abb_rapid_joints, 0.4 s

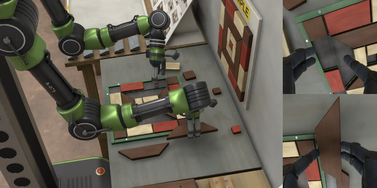R joints 4 12 92 41 -104 96, 539 -182 59, 0 0 -100, 1 -100 0, 40, tips 0 -29 145, 12 28 146, -12 28 147. L joints -7 7 99 42 -112 89, 473 105 57, 0 -1 -100, -38 -93 1, 55, tips 0 37 146, 12 -36 146, -12 -36 146. Torso joints 649. Base. Camera 324 -1066 1107, 5 72 -69, 99 -14 -8
T_ROB_R: MoveAbsJ [3.9,12.4,92.3,41.4,-104.1,96.0], vmax, fine, tool0;
T_ROB_R: g_MoveTo 39.9;
T_ROB_R: Set_thumb [0.0,-28.7,145.0];
T_ROB_R: Set_index [11.5,28.3,146.3];
T_ROB_R: Set_middle [-11.5,28.3,146.5];
T_ROB_L: MoveAbsJ [-6.5,6.7,99.2,42.5,-112.1,88.7], vmax, fine, tool0;
T_ROB_L: g_MoveTo 55.3;
T_ROB_L: Set_thumb [0.0,36.6,145.6];
T_ROB_L: Set_index [11.5,-35.7,146.4];
T_ROB_L: Set_middle [-11.5,-35.9,146.4];
Set_torso [649.2];
Set_base [0.0,0.0,0.0];

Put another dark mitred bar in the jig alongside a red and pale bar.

T_ROB_R: MoveAbsJ [-7.6,-1.4,108.8,40.3,-98.7,106.8], vmax, fine, tool0;
T_ROB_R: g_MoveTo 25.0;
T_ROB_R: Set_thumb [0.0,-19.5,142.8];
T_ROB_R: Set_index [11.5,21.0,144.7];
T_ROB_R: Set_middle [-11.5,20.7,145.4];
T_ROB_L: MoveAbsJ [6.0,17.4,83.7,40.5,-111.9,80.7], vmax, fine, tool0;
T_ROB_L: g_MoveTo 55.6;
T_ROB_L: Set_thumb [0.0,36.8,145.6];
T_ROB_L: Set_index [11.5,-35.3,146.5];
T_ROB_L: Set_middle [-11.5,-35.4,146.4];
Set_base [0.0,0.1,0.0];
